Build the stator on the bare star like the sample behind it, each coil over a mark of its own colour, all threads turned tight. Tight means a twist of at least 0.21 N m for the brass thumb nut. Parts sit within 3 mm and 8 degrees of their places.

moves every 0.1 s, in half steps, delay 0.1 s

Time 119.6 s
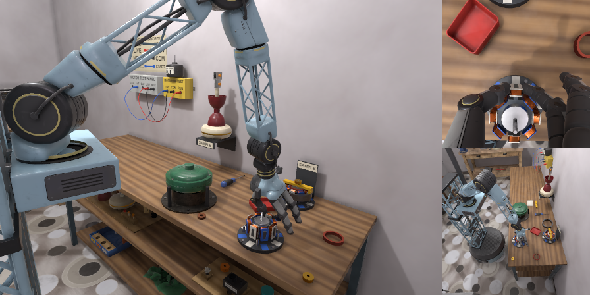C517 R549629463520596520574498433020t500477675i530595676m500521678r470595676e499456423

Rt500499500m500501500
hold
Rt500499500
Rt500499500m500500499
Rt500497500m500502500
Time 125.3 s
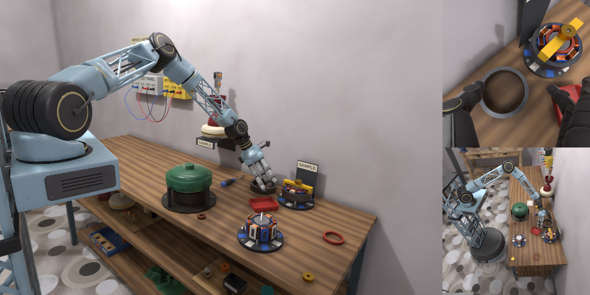C517 R558628549557582501501500400133t500421676i530625657m500577678r470622659e436495519

R504522518t500492500
hold
Rt500498500
hold
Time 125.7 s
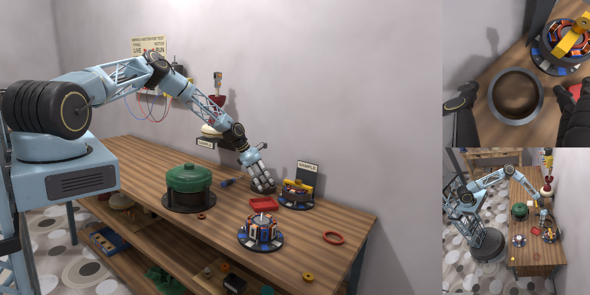C517 R559632556559580497496500400152t500410676i530625657m500589678r470622659e431508524

hold
hold
R494510498
R488520498
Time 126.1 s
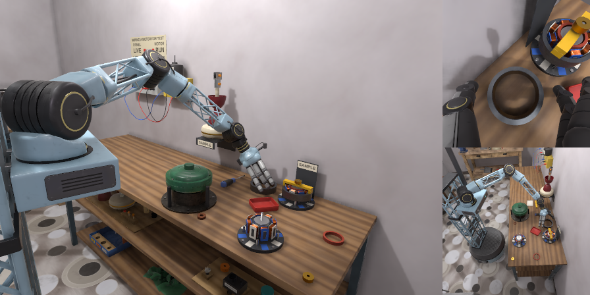C517 R559632555560580497496500400152t500409676i530625657m500589678r470622659e431507524

R488532498
R494538498t500502500m500498500r500503497
R499532497t500506500m500495500
R500520500t500508500m500492500
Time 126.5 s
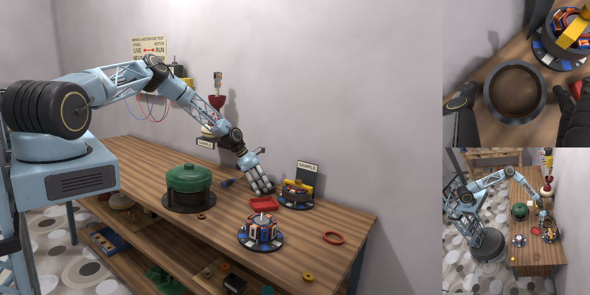C517 R557639555560580497496500400152t500411676i530625657m500587678r470622660e430511525

R500508500t500510500m500491500r500503497
Rt500510500m500490500
Rt500508500m500490500
Rt500506500m500490500
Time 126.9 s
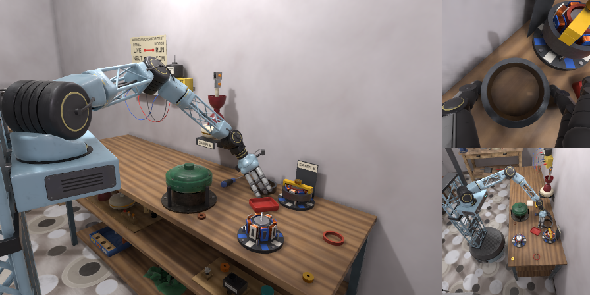C517 R557641555560580497496500400129t500422676i530625657m500575679r470621660e430514525

Rt500499501i500499501m500494501r500503497
Rt500512503i500494505m500475502r500500499
Rt500525504i500493506m500457500r500497503
Rt500531503i500492506m500452498r500494504
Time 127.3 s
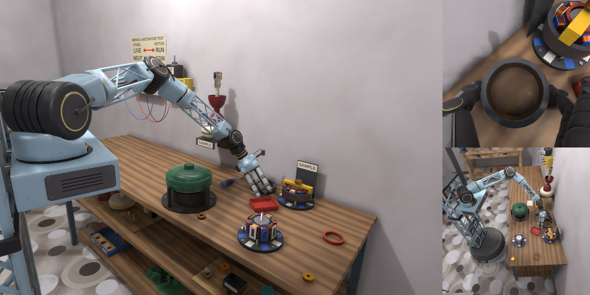C517 R557641555560580498496500400127t500422677i530623658m500572678r470619662e431513525

Rt500532502i500492506m500449496r500494504
Rt500533501i500492506r500493505
Ri500492505r500492505
Rt500532501i500492505r500492505
